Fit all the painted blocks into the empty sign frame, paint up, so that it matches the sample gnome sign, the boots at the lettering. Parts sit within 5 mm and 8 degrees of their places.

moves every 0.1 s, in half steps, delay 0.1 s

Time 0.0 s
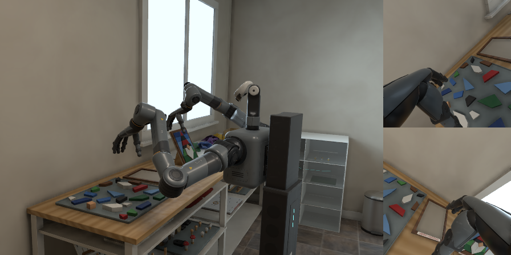C509 R477571690500600500417500556096t517487622i529606624m506607625r482607621e560549736 L431585610501600500582499443096t517513622i529394623m506393625r482393621e484594534

hold
R500494500 L500494500
R500480500e500482500 L500480500e500482500
R502464499e500464500 L500464500e500464500
R502454499e500456500 L502454499e500454500
R502452499e499456498 L502452499e498454501
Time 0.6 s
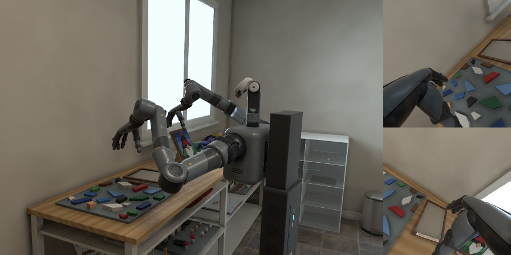C509 R478564690500600500417500556096t517487622i529606624m506607625r482607621e560542736 L431578610501600500582499443096t517513622i529394623m506393625r482393621e484587534

R500456500e500458500 L500456500e498458501
R498470501e501464502 L500470500e504466499
R500488500e501480502 L500488500
hold
hold
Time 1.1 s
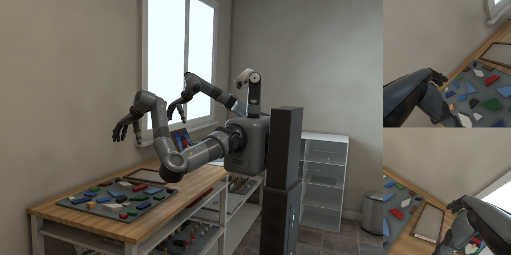C509 R478557690500600500417500556096t517487622i529606623m506607625r482607621e560535736 L431572610501600500582499443096t517513622i529394623m506393625r482393621e484580534

hold
R500498500
B499500500
B491500500
B479500500
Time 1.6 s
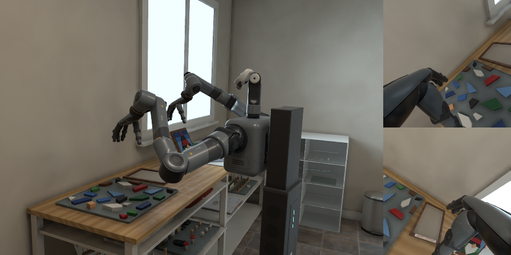C509 R478558690500600500417500556096t517487622i529606623m506607625r482607621e561535735 L431572609501600500582499443096t517513622i529394623m506393625r482393621e485580533

B473500500
B478500500
B489500501
B498500505
B501500513
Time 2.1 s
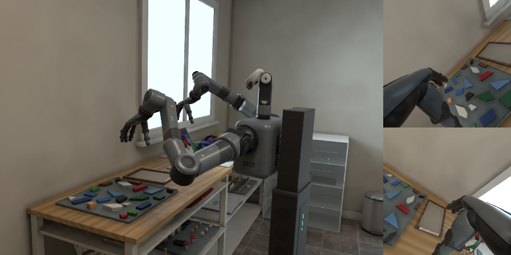C509 R487557683499600500417499556096t517487622i529606623m506607625r482607621e568535730 L440571603500600500583500444096t517513622i529394623m506393625r482393621e493580528

B501500523
R504496493 B500500533
L510494489 B500500541
B500500547
B500500553
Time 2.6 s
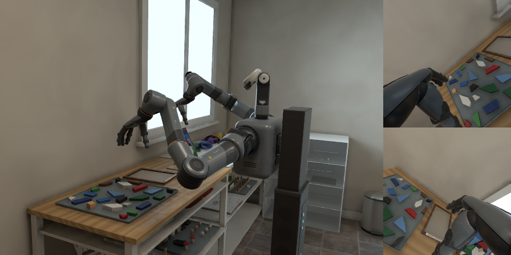C509 R478557669499600500410500544096t517487622i529606623m506607625r482607621e553535727 L442571583501600500589499455096t517513622i529394623m506393625r482393621e505580516

R494502503 B500500558
B500500564
L504498496 B500500569
B500500574
R500500498 B500500577
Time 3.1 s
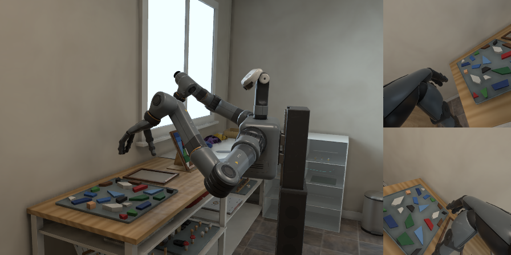C509 R467557640500600500402500521096t517487622i529606623m506607625r482607621e526535714 L454571548501600500598499478096t517513622i529394623m506393625r482393621e531580498

B500500580
L500500500 B500500581
B500500582
B500500582
B500500581
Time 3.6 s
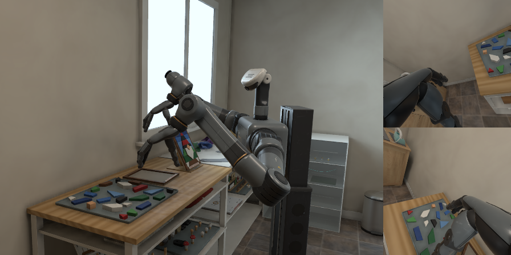C509 R464557601500600500400500490096t517487622i529606623m506607625r482607621e498535689 L480571509501600501600499509096t517513622i529394623m506393625r482393621e569580485

B500500579
B500500575
B500500572
B500500567
B500500562
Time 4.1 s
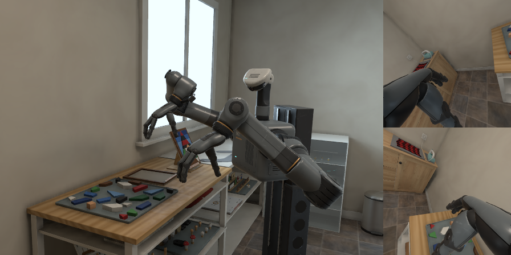C509 R472557566500600500407500463096t517487622i529606623m506607625r482607621e480535660 L513571483501600501593499536096t517513622i529394623m506393625r482393621e605580485

R500500503 B500500555
B500500548
L497498503 B500500541
B500500533
B500500525
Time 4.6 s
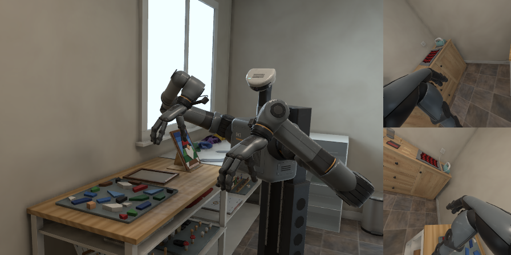C509 R483557546500600500415500447096t517487622i529606623m506607625r482607621e474535641 L537571471500600501585499552096t517513622i529394623m506393625r482393621e628580489

L498500501 B500500517
R498500504 L497500503 B500500509
B503500505
B512500510
B523500522
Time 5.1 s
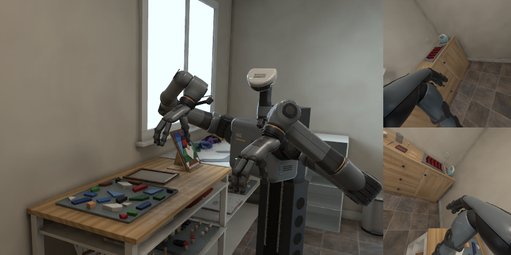C509 R484557542500600499418499443096t517487622i529606623m506607625r482607621e471535635 L542571469500600501583499556096t517513622i529394623m506393625r482393621e631580490

R494504492 L497504492 B534501534
R495504489 B544502545
B552502551
B559503556
B563503561
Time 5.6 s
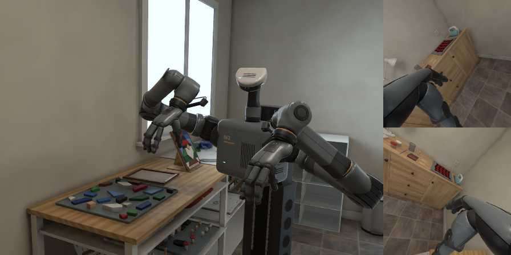C509 R478557509500600499428500430096t517487622i529606623m506607625r482607621e449535598 L547571447500600501572499569096t517513622i529394623m506393625r482393621e632580483

B565504564
R502502495 L503502497 B564504562
B562504560
B558503555
L501498504 B553503549
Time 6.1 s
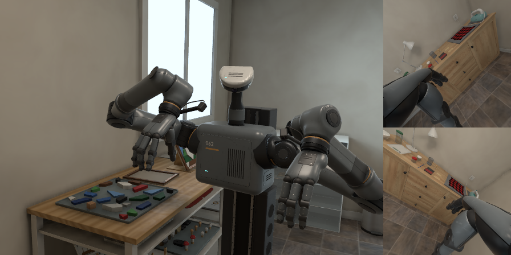C509 R479557462500600500447500415096t517487622i529606623m506607625r482607621e430535543 L561571419500600501554499584096t517513622i529394623m506393625r482393621e635580475

R499498504 B544502541
B534501532
B523501521
L501496508 B512501511
R499496510 L499496506
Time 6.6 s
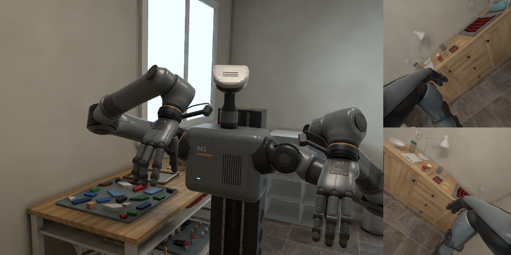C509 R483557441500600500457500410096t517487622i529606623m506607625r482607621e426535516 L569572406500600501544499590096t517513622i529394623m506393625r482393621e637580470

L499496506
R499498504
hold
hold
hold
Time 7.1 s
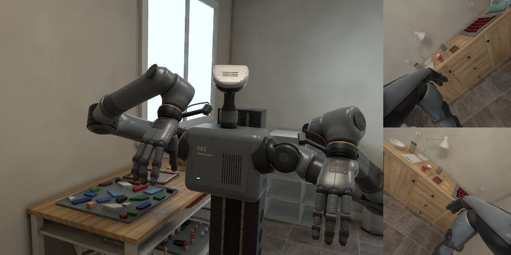C509 R482557442500600500456500410096t517487622i529606623m506607625r482607621e425535517 L569571407500600501545499590096t517513622i529394623m506393625r482393621e636580470

hold
hold
hold
B500500500
E493500
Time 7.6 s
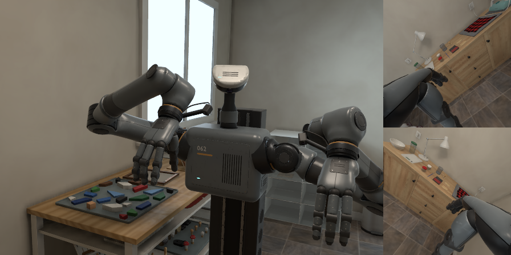C509 R483557442500600500456500410096t517487622i529606623m506607625r482607621e425535517 L569571407500600501544499590096t517513622i529394623m506393625r482393621e636580470

E475500
E449500
E419500
E391500
E368499
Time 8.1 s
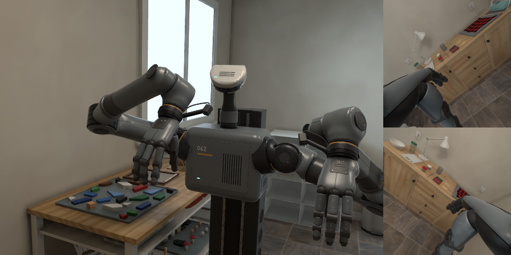C509 R483557442500600500456500410096t517487622i529606623m506607625r482607621e425535517 L569571407500600501544499590096t517513622i529394623m506393625r482393621e636580470

E350499
E339499
E334499
E338500
E348500
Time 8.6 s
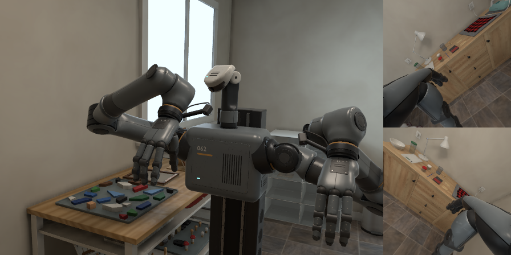C509 R483557442500600500456500410096t517487622i529606623m506607625r482607621e425535517 L569571407500600501544499590096t517513622i529394623m506393625r482393621e636580470

E365500
E387499
E416499
E448500
hold
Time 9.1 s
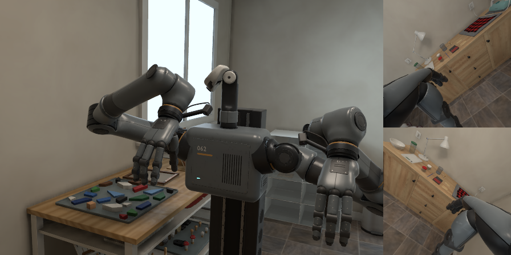C509 R483557442500600500456500410096t517487622i529606623m506607625r482607621e425535517 L569571407500600501545499590096t517513622i529394623m506393625r482393621e636580470

hold
hold
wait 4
Rm500497500
Rm500480498r501487501
Rm500453484r503461495
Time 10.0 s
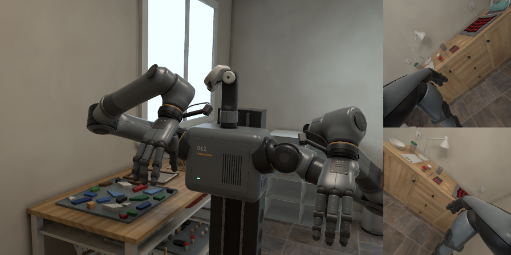C509 R483557442500600500456500410096t517487622i529606623m506601624r482604621e425535517 L569571407500600501544499590096t517513622i529394623m506393625r482393621e636580470

Ri500499500m500444461r505439469
Rm500459455r504448452
Rm500483467r501473452
Rr500494473
Rm500499495r500500491
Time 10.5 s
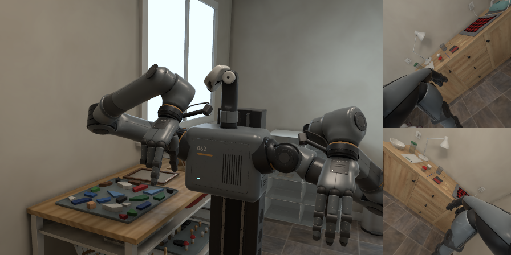C509 R483557442500600500456500410071t517487622i529605624m506544577r487540569e425535517 L569571407500600501544499590096t517513622i529394623m506393625r482393621e636580470

Rr500500497
hold
R503500501499500498500r500500499
R507502502500500494500
R510504503501500491500
R512506504500500489500e498518494
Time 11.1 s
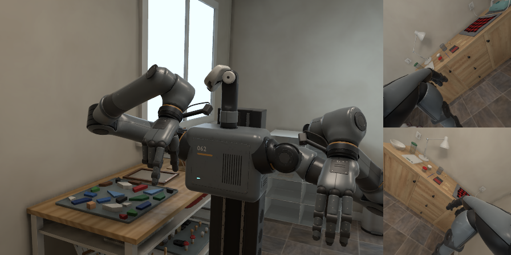C509 R484557442503600500456501410071t517487622i529605624m506544575r487540567e425536517 L569571407500600501544499590096t517513622i529394623m506393625r482393621e636580470

R517506505499500485500e495528493
R519506506499500481500e494528496
R522506507501502478500e493526498
R522506509501502474500e494534496
R526504512500502470500e491540499
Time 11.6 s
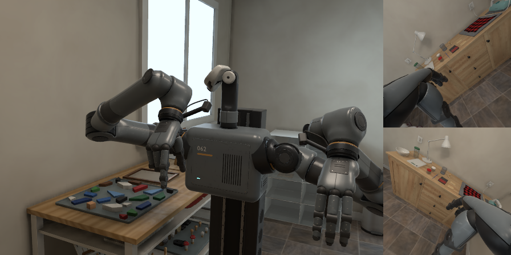C509 R489559443520598500456509410071t517487622i529605624m506544575r487540567e423544516 L569571407500600501544499590096t517513622i529394623m506393625r482393621e636580470

R524502513501504468500e493544498
R522498513502504465500e492550501
R521496516503506461500e492556503
R519492517504508458500e491562505
R512486517503508456500e493564509
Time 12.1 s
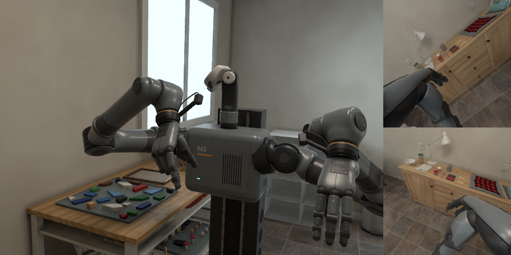C509 R497558447551586499458525413071t517487622i529605624m506544575r487540567e421558516 L569571407500600501544499590096t517513622i529394623m506393625r482393621e636580470

R505484519504510454500e493566515
R499480520508514450500e495572517
R488476519506516447500e499576522
R478474521507518444500e500582530
R466472523509518443500e502576535
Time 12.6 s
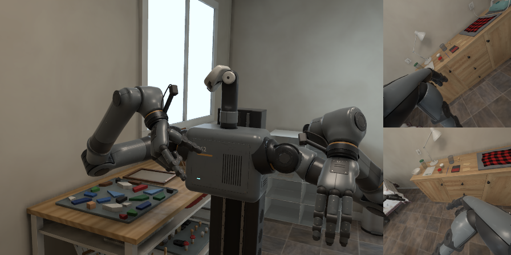C509 R497551452584553494464547419071t517487622i529605624m506544575r487540567e420578522 L569571407500600501544499590096t517513622i529394623m506393625r482393621e636580470

R453472523510520441500e505578543
R441474526510524441500e509578548
R427478529512526440500e512580557
R414482533512528438500e519580563
R403486537513530436500e523578570
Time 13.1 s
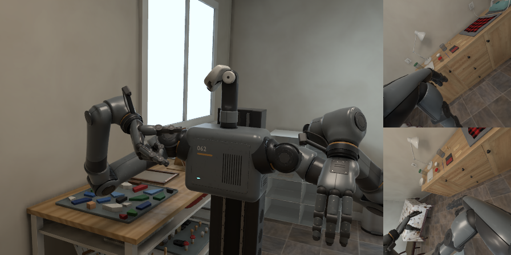C509 R481543459597502475481571432071t517487622i529605624m506544575r487540567e423600537 L569571407500600501545499590096t517513622i529394623m506393625r482393621e636580470

R394492543514532438500e527572575
R387500552512534438500
R383508564512536438500
R381516575512538440500
R380520586513540442500
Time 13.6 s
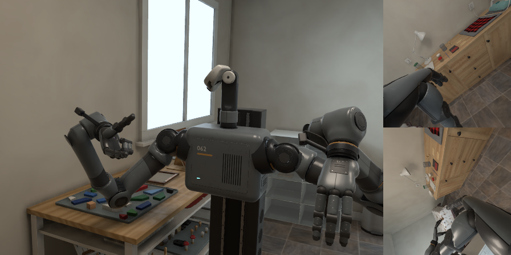C509 R449541473569455444507582443071t517487622i529605624m506544575r487540567e433618561 L569571407500600501545499590096t517513622i529394623m506393625r482393621e636580470

R384524597511540443500e555536605
R392526607510542445500e562526612
R404526618509544450500e567514610
R416524626510544452500e576504609
R422520631502542448500e584496602
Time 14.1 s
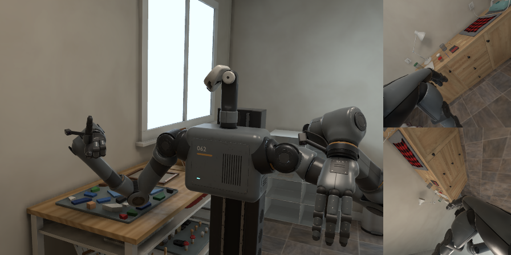C509 R420547498518440422525580445071t517487622i529605624m506544575r487540567e446624585 L569571407500600501545499590096t517513622i529394623m506393625r482393621e636580470

R411520641486542433500e606494591
R386530661460544413500e627496575
R362548688436550406500e636494553
R359552704425556417500e616490532
R375536694431558438500e575486519
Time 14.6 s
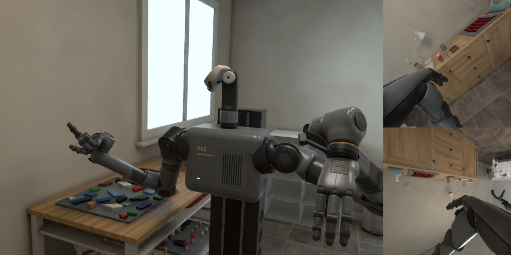C509 R385556548436439453539528412071t517487622i529605623m506544575r487540567e482621610 L569571407500600501545499590096t517513622i529394623m506393625r482393621e636580470

R392516667439556456500e535488515
R407506636449552465500e507490512
R416512614458548466500e493492509
R422528601465544462500e486492509
R431548587469538456500e484494508
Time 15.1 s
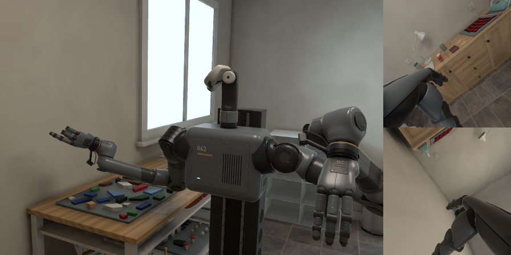C509 R358561592409462517493474404071t517487622i529605623m506544575r487540567e484616615 L569571407500600501544499590096t517513622i529394623m506393625r482393621e636580470

R441564572474534452500e484494508
R450578561477528449500e483492511
R461590546480520445500e483490511
R470596541480516444500e481486513
R479598542476514441500e481480518
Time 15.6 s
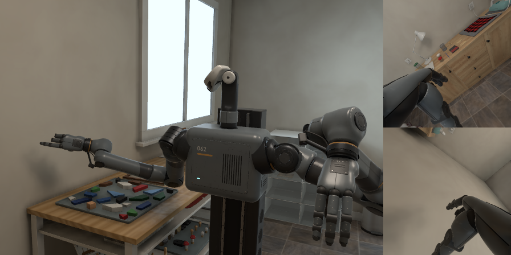C509 R345582611411512544454466418071t517487622i529605623m506544575r487540567e480613619 L569571407500600501544499590096t517513622i529394623m506393625r482393621e636580470

R490592544472512440500e480474522
R501580544468512441500e480468526
R510566545466512447500e480464526
R516552543465514451500
R519538536467514455500
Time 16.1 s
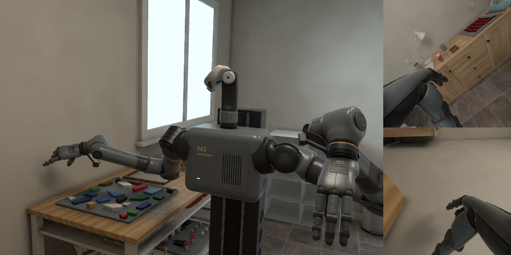C509 R345606624437566541429475434071t517487622i529605623m506544575r487540567e475604625 L569571407500600501544499590096t517513622i529394623m506393625r482393621e636580470

R523528528465514457500
R526520520469512460500
R526512512472510465500
R526506508474510469500
R525502504476508470500e488468515
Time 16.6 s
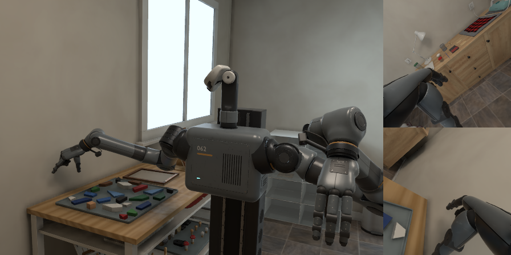C509 R353613629471593522415486449071t517487622i529605623m506544575r487540567e470596630 L569571407500600501545499590096t517513622i529394623m506393625r482393621e636580470

R523496500480506473500e490468514
R522494496481504477500e491476510
R518494496485504482500e492482507
R516494496488502483500e491484505
R514494497489502487500e493486505
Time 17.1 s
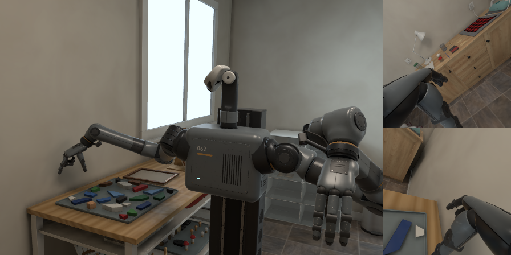C509 R360612628492600506411496455071t517487622i529605623m506544575r487540567e468590632 L569571407500600501545499590096t517513622i529394623m506393625r482393621e636580470

R512494498492502490500
R508496497495500493500
R504496499496500495500
hold
hold
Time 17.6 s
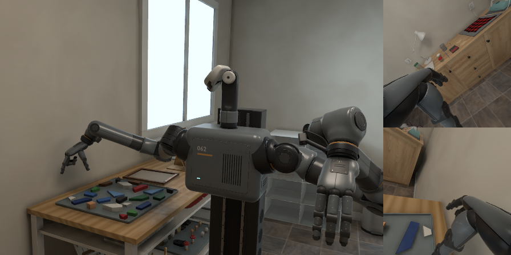C509 R362611627500600500410500456071t517487622i529605623m506544575r487540567e467588633 L569571407500600501544499590096t517513622i529394623m506393625r482393621e636580470

R499510498t500502501i499494502
R499522498t500507502i499487502e498524488
R500538500t500511502i499484499e497542480
R500554500t500510501i499489497
R500570500t500511499i500491491
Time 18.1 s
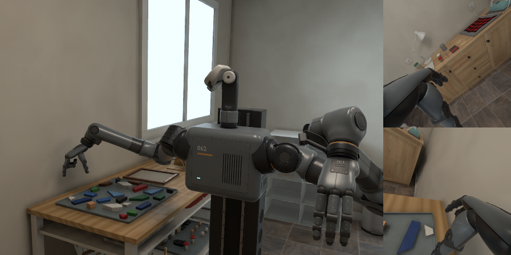C509 R362618627500600500410500456055t517495624i527590624m506544575r487540567e467595630 L569571407500600501545499590096t517513622i529394623m506393625r482393621e636580470

R500576500t500510493i500490485
R500568500t500511488i500496493
R500550500t500511485i500497493
R500534500t500506496i500498499
R500518500t500508503i499489495m500500498r500500498
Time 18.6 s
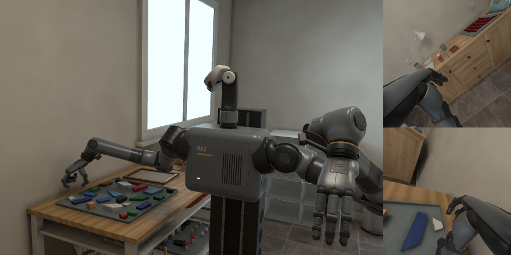C509 R362635627500600500410500456032t517513611i527580611m506544575r487540567e469600627 L569571407500600501544499590096t517513622i529394623m506393625r482393621e636580470

R500508500t500501497i500499498m500501500r500501500
Rt500504497i500497500m500500499r500500499
Rt500498494i501505500m500500501r500500501
hold
hold
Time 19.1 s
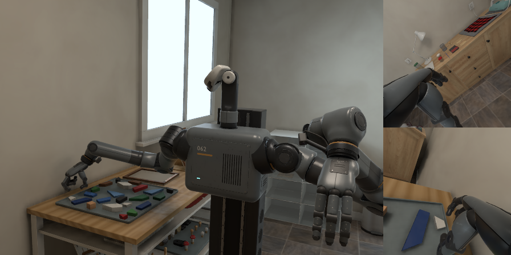C509 R362636627500600500410500456027t517517609i527576609m506544574r487540566e469601627 L569571407500600501544499590096t517513622i529394623m506393625r482393621e636580470

R494508496501500502500t500500499i500499500
R488518491501498502500t500502500i500496499r500500499
R481534488500496500500t500502500i500498500r500500501
R477542485500496500500t500504500i500497500r500500499
R486534490t500508499i499494499m500500497r500500497
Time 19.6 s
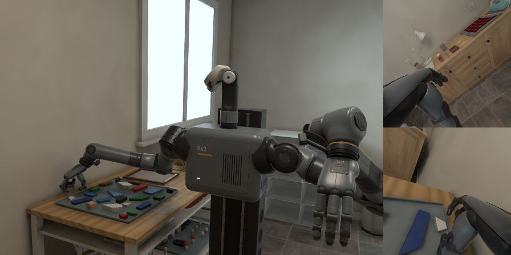C509 R359642625500600500411500454026t517517608i527575608m506544575r487540567e466602625 L569571407500600501544499590096t517513622i529394623m506393625r482393621e636580470

R497522497t500500499i500500501m500500501r500500501
R501510502t500498500m500500501r500500501
hold
Ri500501500
hold
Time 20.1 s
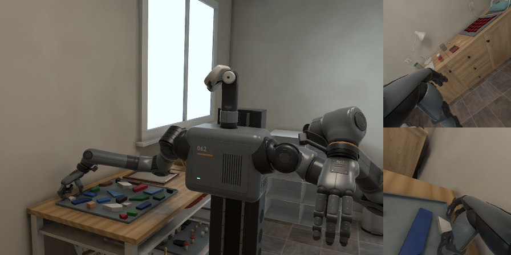C509 R358646624500600500411500454025t517518608i527575609m506544575r487540567e465603624 L569571407500600501544499590096t517513622i529394623m506393625r482393621e636580470

hold
R502502499
R502504499502498499500
R499506498
R499506498
R500506500
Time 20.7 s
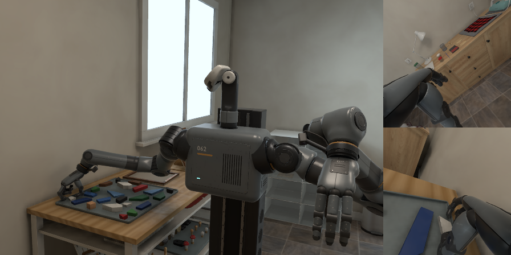C509 R358647624500600501412500453025t517518608i527575609m506544575r487540567e465604624 L569571407500600501544499590096t517513622i529394623m506393625r482393621e636580470

R500506500
R500506500
R500506500
R500504500
R500500500
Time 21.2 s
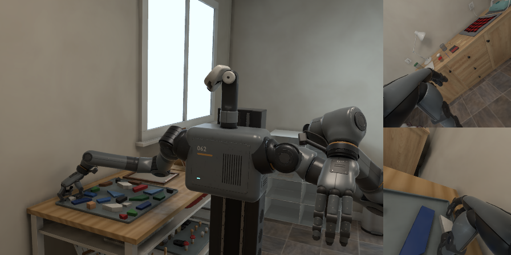C509 R358648624500600501412500453025t517518608i527575609m506544575r487540567e465604623 L569571407500600501544499590096t517513622i529394623m506393625r482393621e636580470

Ri500501500
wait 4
R500500500
R503498501497502499500
R506496500497504499500
hold
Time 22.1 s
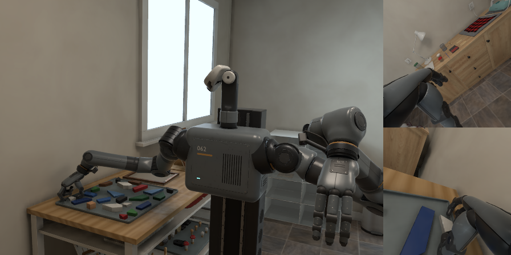C509 R358648624500600500411500454025t517518608i527576609m506544575r487540567e466604624 L569571407500600501544499590096t517513622i529394623m506393625r482393621e636580470

hold
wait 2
Rt500505500i500495500
hold
Ri500495500
Ri500495500
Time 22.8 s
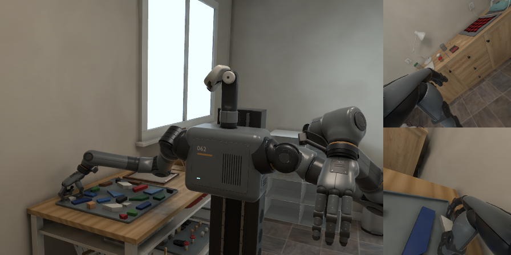C509 R359648624500600500411500455019t517522608i526571609m506544575r487540567e466604624 L569571407500600501544499590096t517513622i529394623m506393625r482393621e636580470

Rt500501500i500495500
Rt500502500i500495500
Rt500499500i500499500
Rt500501499i500498499m500500499r500500499
Rt500502499i500497498m500500497r500500497
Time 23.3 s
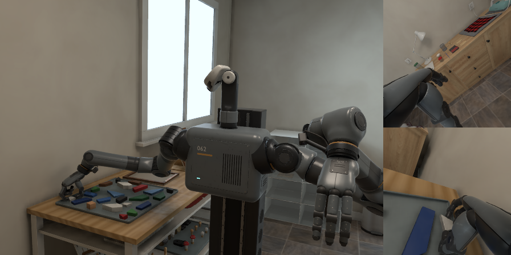C509 R359648624500600500411500455017t517522608i526567609m506544575r487540567e466604624 L569571407500600501544499590096t517513622i529394623m506393625r482393621e636580470

hold
Rt501504499i500496499m500500497r500500497
Rm500500497r500500497
Rm500500497r500500497
Rm500500497r500500497
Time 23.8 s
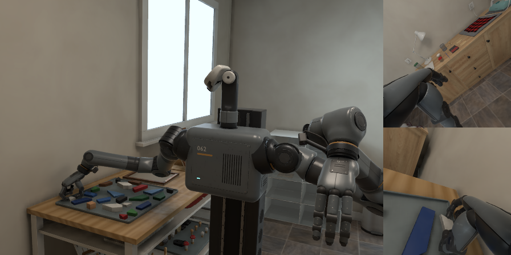C509 R359648624500600500411500455014t517524607i526567609m506544571r487540562e466604624 L569571407500600501544499590096t517513622i529394623m506393625r482393621e636580470

Rt500502499m500500497
R500494500
R500482500i500495498m500500497r500501498
R501468504501502502500
R505452509501508502500
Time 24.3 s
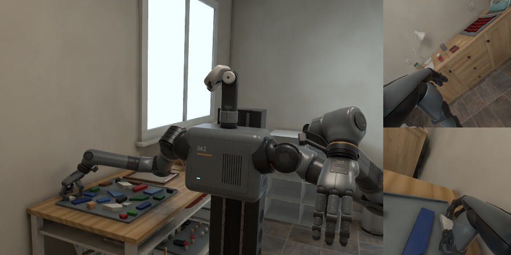C509 R359645624500600500411500455014t517525608i526566609m506544566r487541559e466603624 L569571407500600501544499590096t517513622i529394623m506393625r482393621e636580470

R516454526500524500500
R530474549497548499500
R544490567497564499500
R551492569500570500500
R556490567502570499500
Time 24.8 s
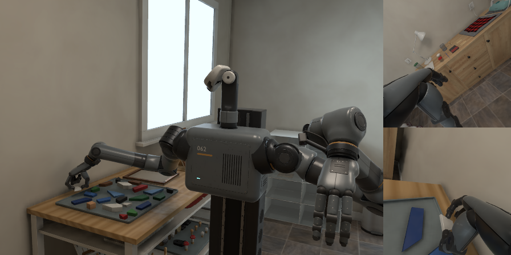C509 R366637636500600499400500493014t517525608i526566609m506544565r487541558e478605625 L569571407500600501544499590096t517513622i529394623m506393625r482393621e636580470

R559488564500572500500
R562484560500572500500
R569482556499570498500
R574478552499570498500
R578476550501570497500
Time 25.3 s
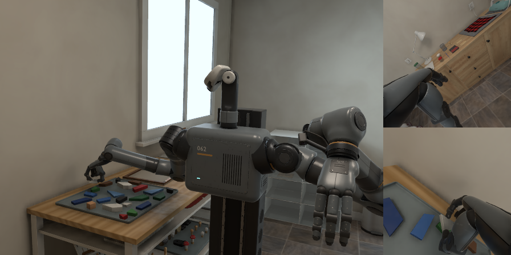C509 R384632652499600499418500557014t517525608i526566609m506544565r487541558e491610621 L569571407500600501544499590096t517513622i529394623m506393625r482393621e636580470

R580476550501568497500
R581478554499568498500
R577486566499564496500
R569498579499560496500
R567514586499556498500
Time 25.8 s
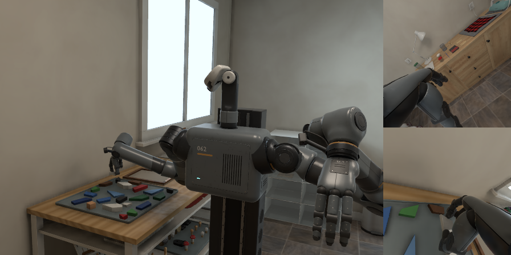C509 R406627668499600499468500595014t517525608i526566609m506544565r487541558e495612618 L569571407500600501544499590096t517513622i529394623m506393625r482393621e636580470

R567526586501556497500
R573530573501558496500
R581526554499562498500
R586522539499568498500
R588520532499570498500
